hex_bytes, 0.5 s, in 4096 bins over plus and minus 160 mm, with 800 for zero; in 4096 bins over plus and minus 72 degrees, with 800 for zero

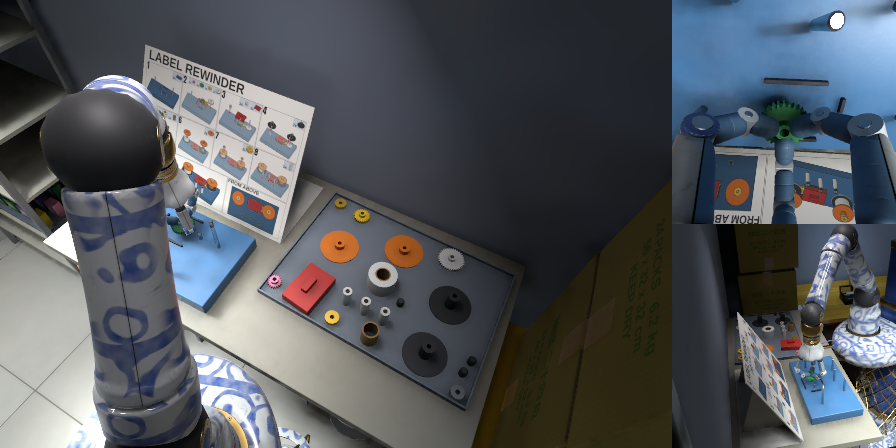R -290 697 529, 0 100 0, -59 0 81, 10, tips 0 -14 132, 12 7 132, -10 6 132. Camera 756, 3 79 61, 100 -4 0

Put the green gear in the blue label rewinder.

8077FE889800800800FFF800800800800800800800800800
